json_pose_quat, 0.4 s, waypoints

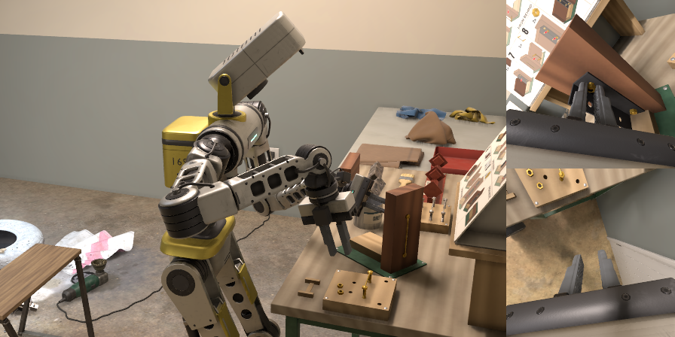R 385 -360 1053, 30 -1 -95, 93 -23 30, 24. L 484 45 987, 93 -31 -21, -32 -36 -88, 12. Base. Camera 477 -1584 1667, -21 92 -33, 97 22 0
{"right": {"position": [0.385, -0.360, 1.053], "rotation": [0.098, 0.776, 0.612, 0.119], "gripper": 0.024}, "left": {"position": [0.484, 0.045, 0.987], "rotation": [0.240, -0.586, 0.512, -0.580], "gripper": 0.012}, "base": [0.000, 0.000, 0.000]}

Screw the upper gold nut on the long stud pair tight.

{"left": {"position": [0.485, 0.046, 0.984], "rotation": [0.506, -0.337, 0.579, -0.543], "gripper": 0.008}}
